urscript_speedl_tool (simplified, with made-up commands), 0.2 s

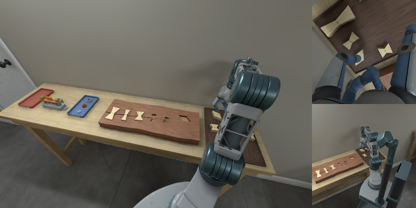R 388 551 557, -1 100 0, -100 -1 -5, 29, tips 0 -24 158, 128 0 135, 0 24 158, 24 0 103. Base. Camera 647, 0 67 74, 100 0 0

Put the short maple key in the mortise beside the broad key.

speedl(in_tool([0.008, -0.199, 0.022, 0.01, 0.01, -0.08]), a=5)
rq_move(209)
set_thumb([0.000, 0.000, 0.000])
set_index([0.000, 0.000, 0.000])
set_middle([0.000, 0.000, 0.000])
set_ring([0.000, 0.000, -0.010])
set_base([0.000, 0.000, 0.00])
